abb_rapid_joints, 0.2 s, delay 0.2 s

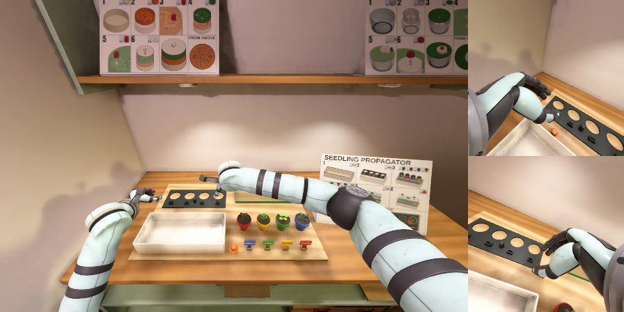R joints 84 23 -72 76 67 -75 117, 594 69 157, 7 36 -93, 98 -17 0, 32, tips 13 17 104, 18 62 105, 4 62 105. L joints 18 19 6 120 31 -86 108, 546 295 179, 68 -47 -56, -57 -82 0, 32, tips 12 -17 104, 18 -61 105, 4 -62 105. Torso joints 303. Base. Camera 122 3 596, 86 0 -51, 0 -100 0
T_ROB_R: MoveAbsJ [83.7,23.4,-72.4,76.3,66.9,-75.1,116.6], vmax, fine, tool0;
T_ROB_R: g_MoveTo 32.2;
T_ROB_R: Set_thumb [12.9,17.1,104.2];
T_ROB_R: Set_index [17.7,62.0,105.4];
T_ROB_R: Set_middle [3.5,61.9,105.2];
T_ROB_L: MoveAbsJ [17.9,19.4,6.0,120.1,31.1,-85.5,107.6], vmax, fine, tool0;
T_ROB_L: g_MoveTo 32.2;
T_ROB_L: Set_thumb [12.4,-16.7,103.9];
T_ROB_L: Set_index [17.7,-61.4,105.3];
T_ROB_L: Set_middle [3.6,-61.6,104.9];
Set_torso [302.6];
Set_base [0.0,0.0,0.0];

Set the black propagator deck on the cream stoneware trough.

T_ROB_R: MoveAbsJ [83.6,24.5,-72.3,78.1,66.8,-75.6,117.5], vmax, fine, tool0;
T_ROB_R: Set_thumb [13.0,17.0,104.2];
T_ROB_R: Set_index [17.7,61.8,104.9];
T_ROB_R: Set_middle [3.5,62.6,104.9];
T_ROB_L: MoveAbsJ [17.8,19.0,5.8,121.1,30.9,-86.4,108.0], vmax, fine, tool0;
T_ROB_L: g_MoveTo 32.3;
T_ROB_L: Set_thumb [12.3,-16.5,104.0];
T_ROB_L: Set_index [17.7,-60.9,105.2];
T_ROB_L: Set_middle [3.6,-62.1,105.0];
Set_base [56.6,73.1,0.0];
